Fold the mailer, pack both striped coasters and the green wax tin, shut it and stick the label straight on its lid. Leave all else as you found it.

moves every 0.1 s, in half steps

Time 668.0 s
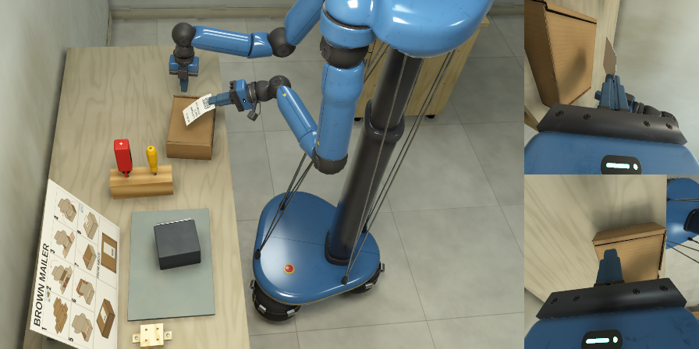C552 R453842604497600500600503497000e534792612 L475826574407535506465406501000e565802498

L445546571499544502500
L455538558499536502500
L476522533500520500500
L493508510
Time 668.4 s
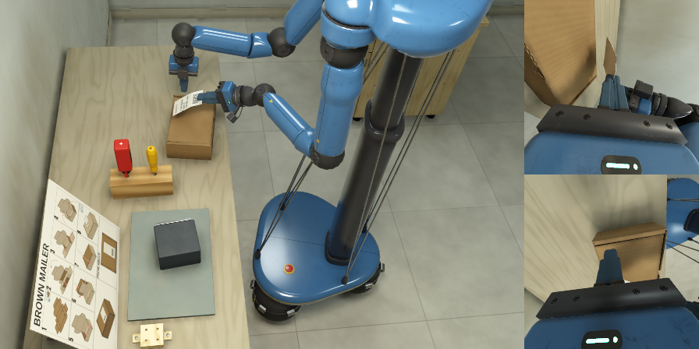C552 R453842604497600500600503497000e534792612 L467832584409534525467406509000e564802503

L499502502500502500500
L500502500
hold
hold
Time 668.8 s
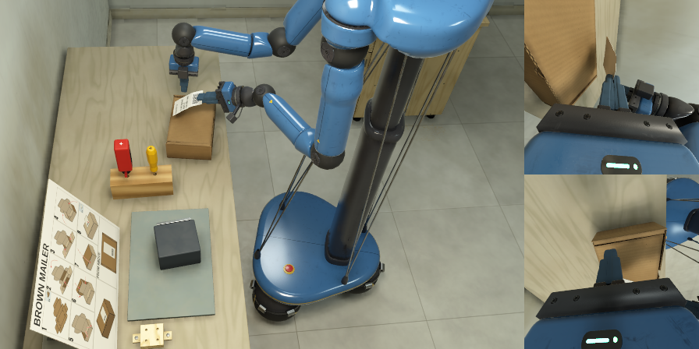C552 R453842604497600500600503497000e534792612 L467832584410534525467406509000e564802503

L501508498504502500500
L502516496512504499500
L500518496513504500500
L499518497511504501500
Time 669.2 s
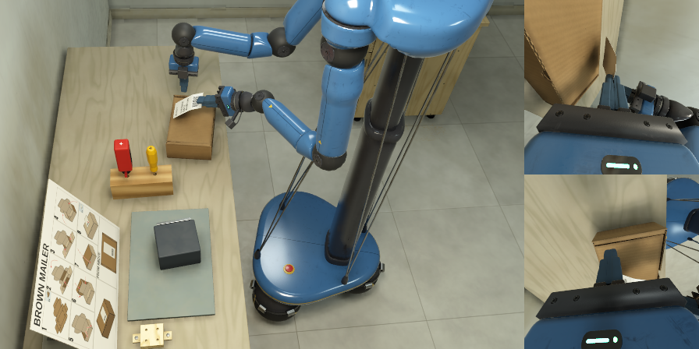C552 R453842604497600500600503497000e534792612 L467835583410532530467406503000e565802502

L503522499507502499500
R502500496 L507528499
R507510477 L513532500
R513520453 L518532500
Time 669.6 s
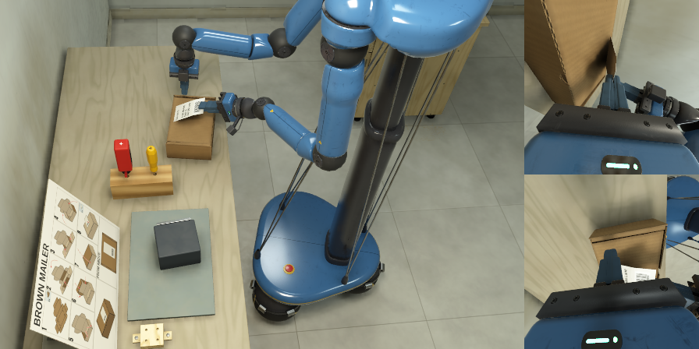C552 R454844601497600500600503497000e535792611 L469842583411532531466406501000e565802501

R517524435 L516534499
R518524429 L514532498
R512520437 L510526498
R509516453 L506518501
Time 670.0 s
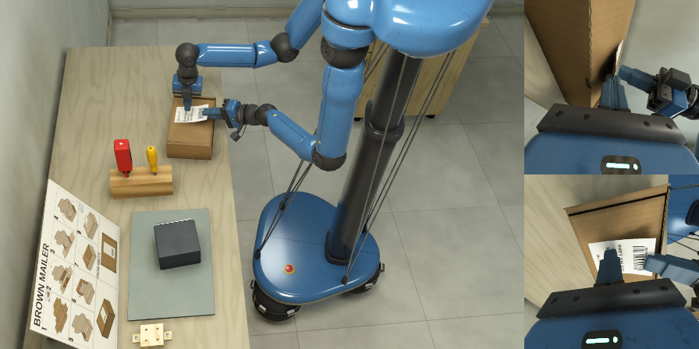C552 R457848588497600500600503497000e536793606 L472848583411532531467406501000e565802501

R505518476 L504510502
R503524493 L502504501
R502524501
R499518502
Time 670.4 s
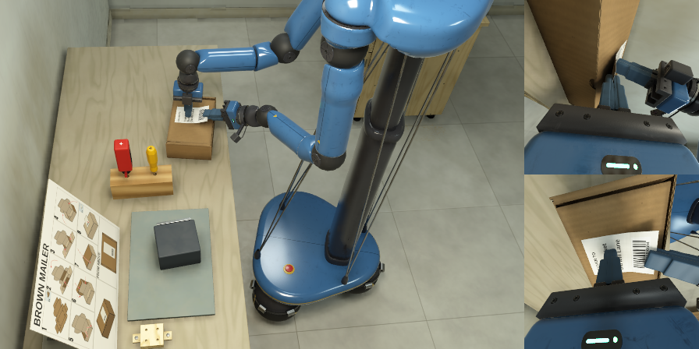C552 R458853584497600500600503497000e537793605 L472850583411532531466406501000e565802501

R486514502
R471512502
R454512503 L502496501
R452510504 L502498501500500500513
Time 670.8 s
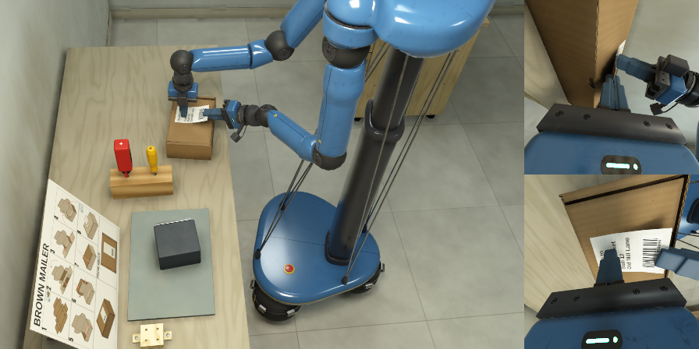C552 R453853584499600500600501497000e531790604 L472849583411532531467406501000e565802502

R463508503500500504500 L501502498500500500500
hold
hold
hold
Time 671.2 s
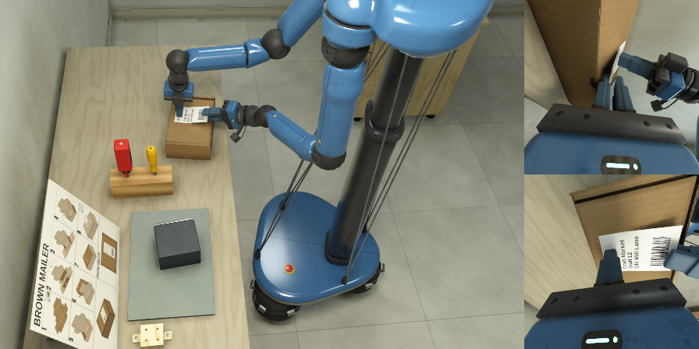C552 R450853584498600500600502497000e528788604 L472849583410532531467406501013e565802502

hold
L502500501
L504496502
L509494500
